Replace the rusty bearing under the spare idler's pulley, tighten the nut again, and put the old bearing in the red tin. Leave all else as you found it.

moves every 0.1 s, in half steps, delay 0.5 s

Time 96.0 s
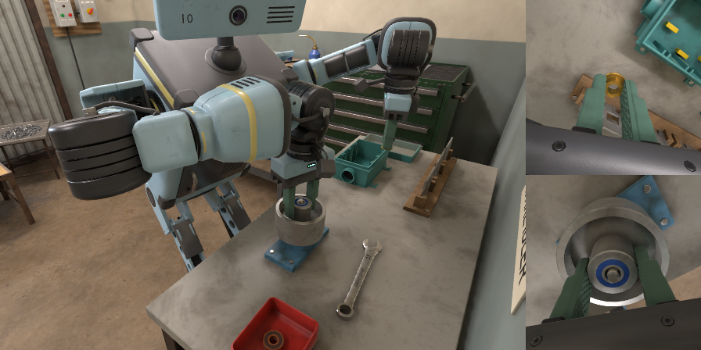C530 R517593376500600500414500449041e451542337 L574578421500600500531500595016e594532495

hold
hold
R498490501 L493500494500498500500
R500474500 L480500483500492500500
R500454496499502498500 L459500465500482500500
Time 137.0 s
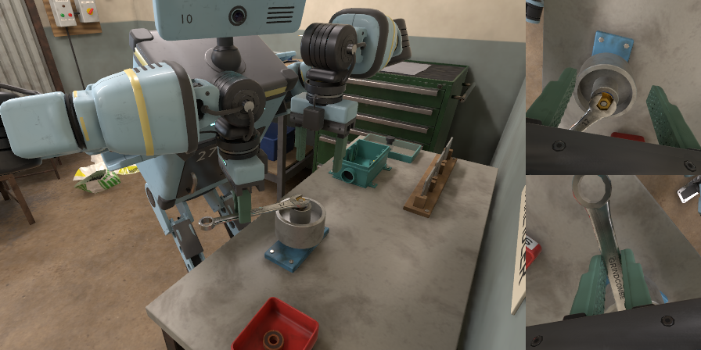C530 R489587365500600499468501595016e419533335 L527572387500600500580500439070e573526449

R502498521502512499500
R503498518504508498500
hold
hold
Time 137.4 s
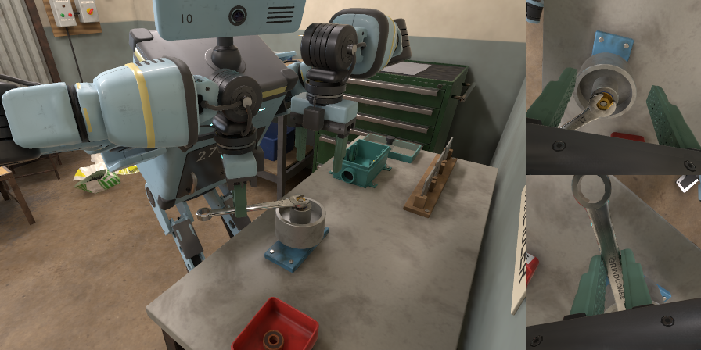C530 R488587369500600499482501598016e419531335 L527573387500600500580500439070e573526449

R503498507504496498500 L513498514
R499498498504488498500 L527498523
R485498491 L546500537
R470496486 L559500547e541506556
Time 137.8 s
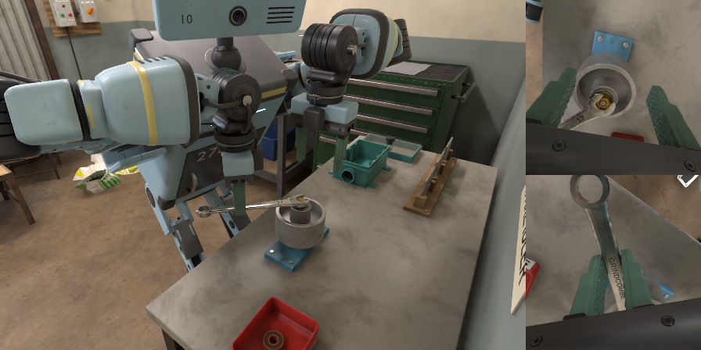C530 R488587370500600498486502599017e420531336 L527573387500600500580500439070e573526448

R470478486 L566500553e543506566
R481460486500496500500 L568498554e541512567
R503460462500490500500 L569500555e538514569
R521474431500482500500 L564502549e531514563
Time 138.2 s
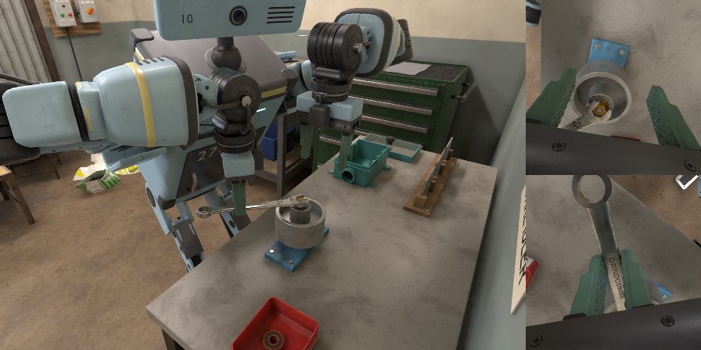C530 R487587369500600500482500598016e417532335 L533572392500600500580500439070e578527454

R528488408500478500500 L547500534e520508548
R530496402498476501500 L529500522
R538500406498470501500 L514500512
R550502412497464499500e542504495
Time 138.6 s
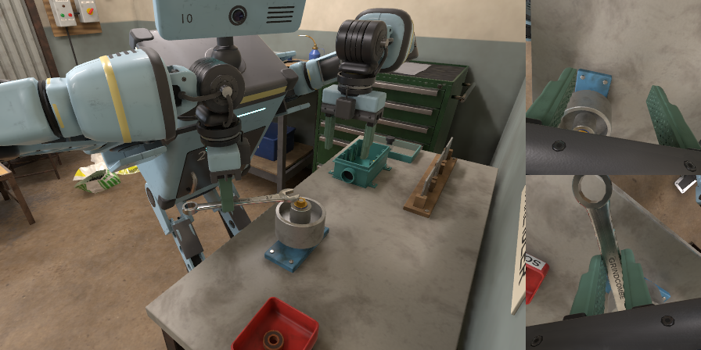C530 R483581366501600500479500598016e412532336 L545572402500600500580500439070e585529465

R565502423497456499500 L502500499
R578500437497450499500
R591500464497448499500 L500500500
R600500490497448499500
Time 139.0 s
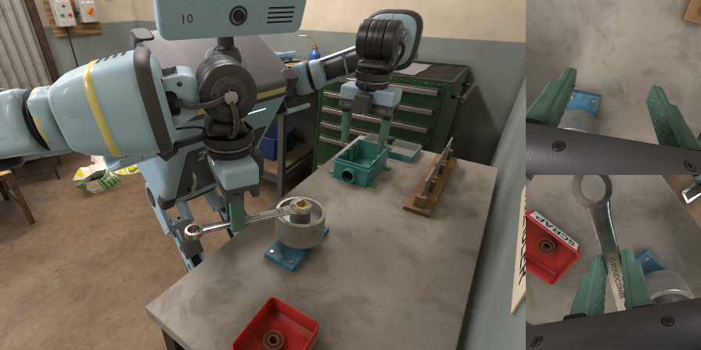C530 R490578344500600501459499591016e415535334 L555572409500600500580500439070e590531476

R601500518499458498500e598494522
R598500537499470498500e592492528
R591498551499482498500e589494532
R586504559e579500534
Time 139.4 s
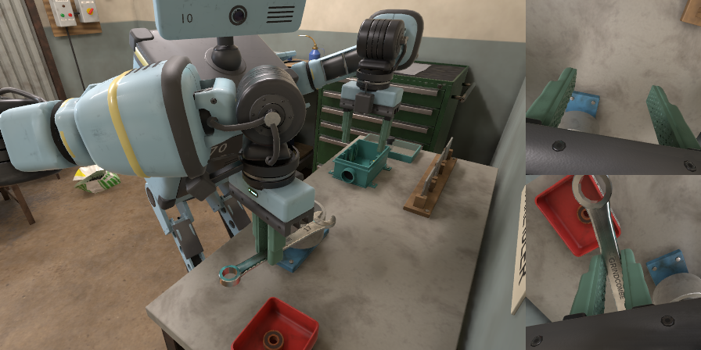C530 R506578331499600501430499571016e431536334 L555572409500600500580500439070e590531476

R577522559e568506532
R565546551499500498500
R540570533
R518590516
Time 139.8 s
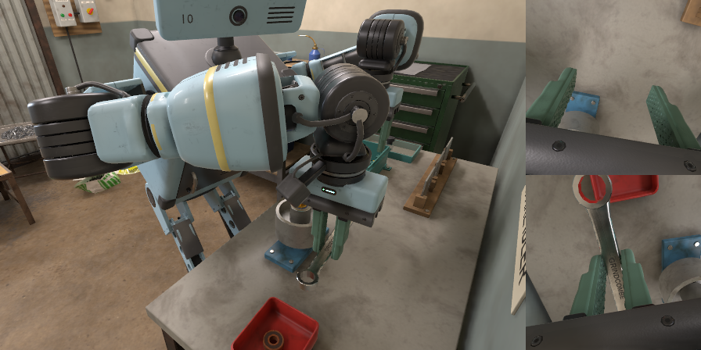C530 R527579337499600501415499553016e451535340 L555572409500600500580500439070e590531476

R504600505
R500596500e502544490
R498576501500500500500e504528494
R498554501
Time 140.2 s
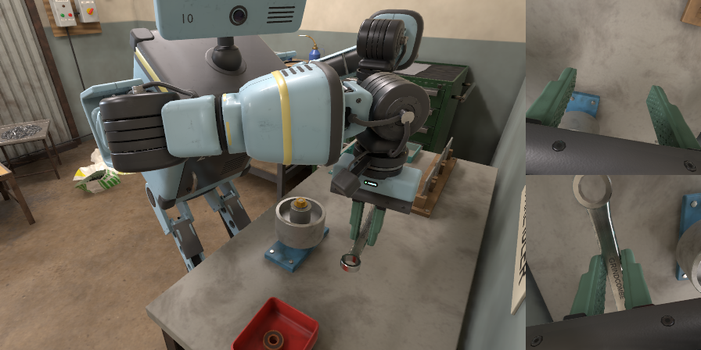C530 R541588348500600500415500552016e464539345 L555572409500600500580500439070e590531476

R501536502
R500524500
R500512500
hold
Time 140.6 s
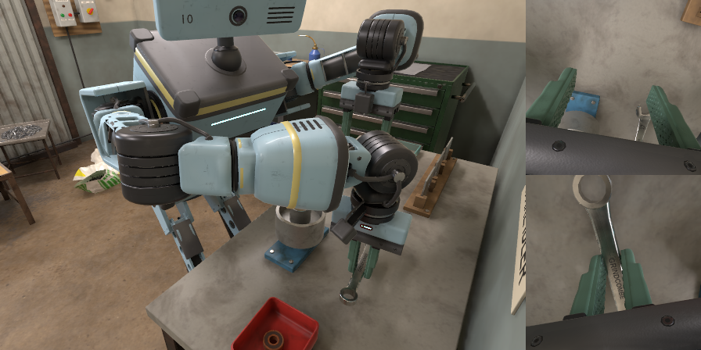C530 R541608348500600500415500552016e465549343 L555573409500600500580500439070e590531476

hold
hold
R500498500500500500519
hold
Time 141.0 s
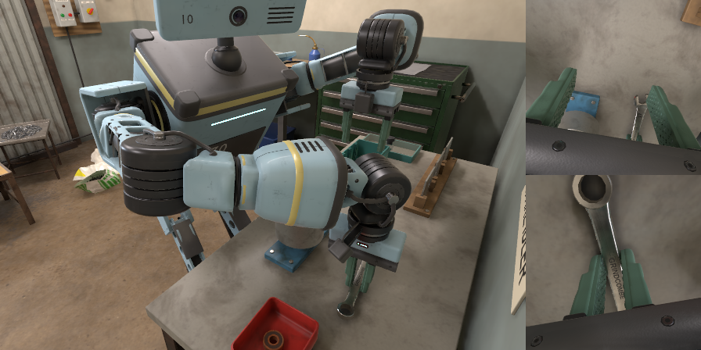C530 R542614348500600500415500552016e465552342 L555572409500600500580500439070e590531476

hold
hold
R500492500
R500474500
R500448500
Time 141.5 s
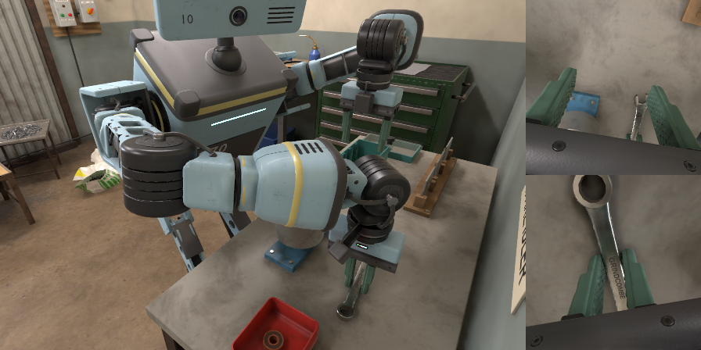C530 R541614348500600500415500552026e465552342 L555572409500600500580500439070e590531476

R500424500
R502408499e500452511
R502406499e499450513
R500418500e501458513
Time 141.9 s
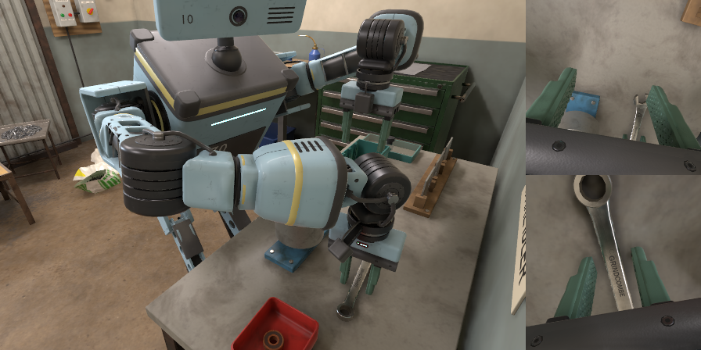C530 R542611348500600500415500552035e465551343 L555572409500600500580500439070e590531476

R500442500
R500468500
R500486500
hold
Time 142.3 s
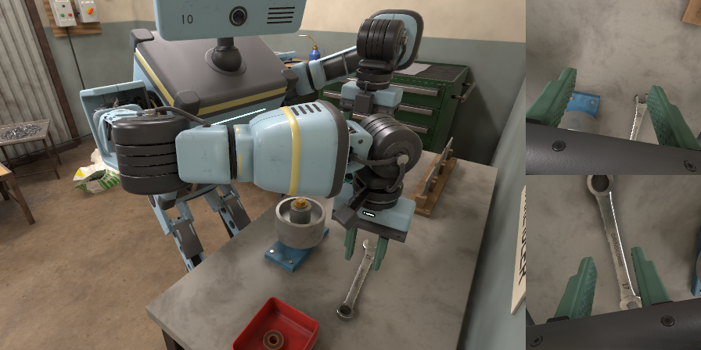C530 R542593348500600500415500552035e464542344 L555572409500600500580500439070e590531476

hold
hold
hold
hold
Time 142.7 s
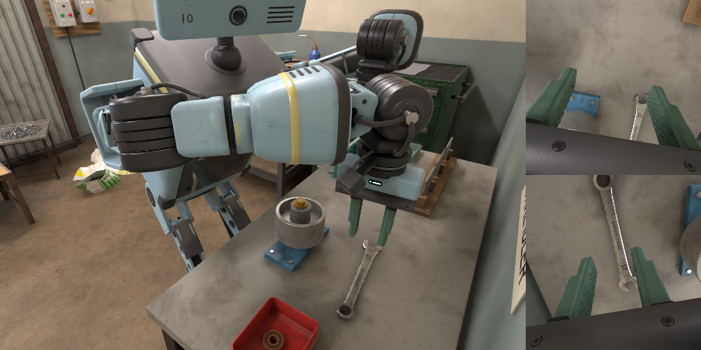C530 R541584348500600500415500552035e465538346 L555572409500600500580500439070e590531476

hold
hold
hold
hold
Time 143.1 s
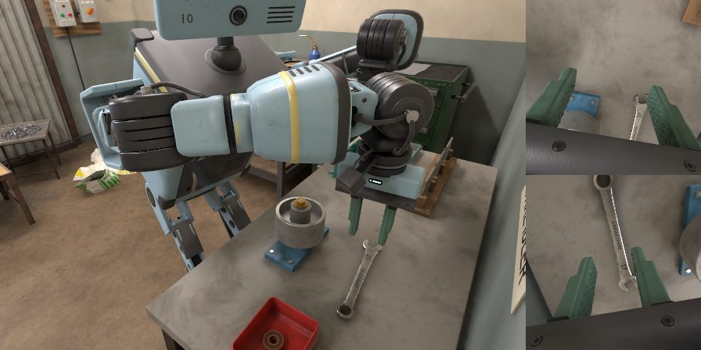C530 R541584348500600500415500552035e465538346 L555572409500600500580500439070e590531476

hold
hold
hold
hold
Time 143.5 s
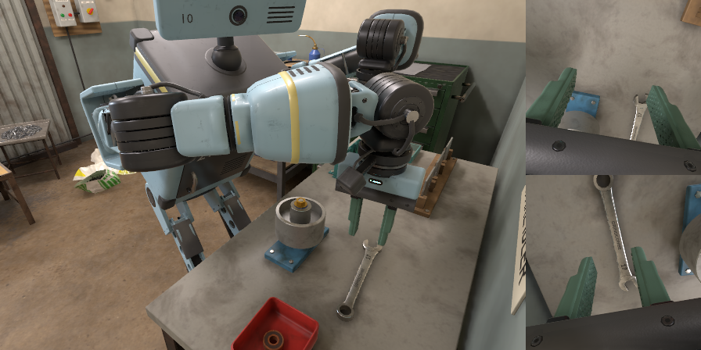C530 R541584348500600500415500552035e465538346 L555572409500600500580500439070e590531476

done
